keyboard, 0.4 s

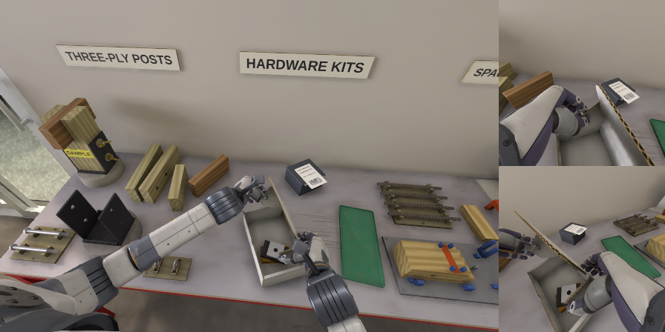R 119 615 282, -49 76 42, 70 5 71, 76, tips 15 3 125, 20 94 125, 4 94 125, -12 92 122, -28 93 108. L 45 596 446, 63 76 15, 26 -2 -97, 0, tips 17 -41 124, 24 -53 125, 4 -52 125, -12 -47 121, -28 -50 109. Base. Head 17 46. Camera 759, 0 72 70, 100 0 0

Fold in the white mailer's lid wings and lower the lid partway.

R> a13 f11 s2 i1 q3 l9 x2 thumb 0 -3 -1 index -1 5 0 middle 0 1 0 L> a14 f19 s3 i2 l11
